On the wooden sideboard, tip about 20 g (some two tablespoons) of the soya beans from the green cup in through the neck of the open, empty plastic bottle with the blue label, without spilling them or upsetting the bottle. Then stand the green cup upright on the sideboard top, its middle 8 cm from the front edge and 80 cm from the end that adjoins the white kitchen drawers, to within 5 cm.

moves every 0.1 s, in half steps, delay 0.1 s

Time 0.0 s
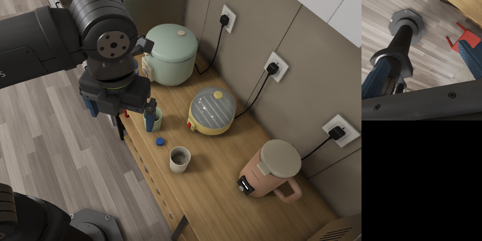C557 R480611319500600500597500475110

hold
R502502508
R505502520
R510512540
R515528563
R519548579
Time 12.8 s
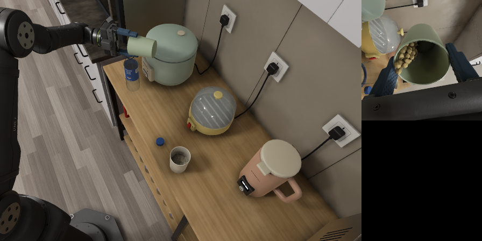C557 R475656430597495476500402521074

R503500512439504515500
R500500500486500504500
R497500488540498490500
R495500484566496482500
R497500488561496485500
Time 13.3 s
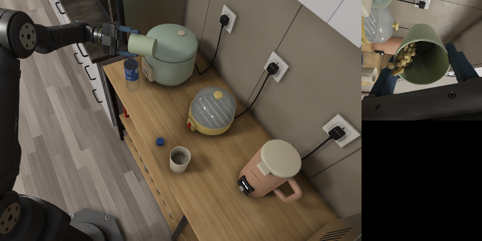C557 R475656431597495476503405531074

R500498500512500497500
R503498512460504510500
R505500516433504517500
R503500512438502514500
R500500500489500502500
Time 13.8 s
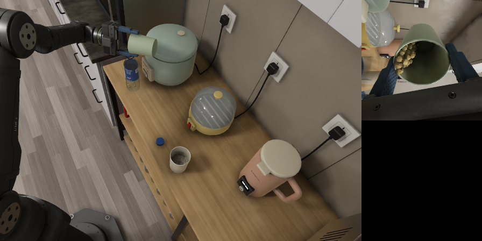C557 R476656432597495476507411545074

R497500488540498490500
R497498483565496484500
R496500489561496485500
R500500500514500496500
R503500512460504510500
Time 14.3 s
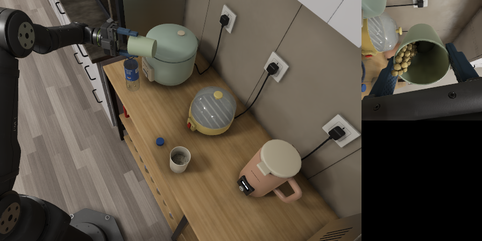C557 R475656430597494476498401513074

R505500516433504517500
R503500512438502514500
R500500500489500502500
R497500488540498490500
R495498484567496483500
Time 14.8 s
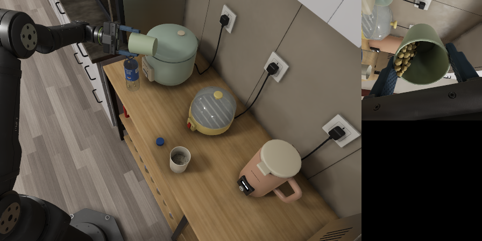C557 R476656432597494476506410543074

R497500488561496485500
R500500500511500496500
R502500511461504509500
R503500517435504516500
R503500512438502516500
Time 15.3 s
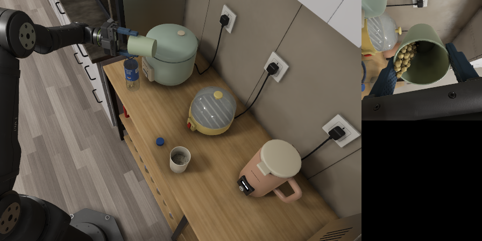C557 R475656431597494475503405533074

R501500502486500504500
R497498488539498488500
R497500483566496482500
R497500488561496485500
R500500500514500496500
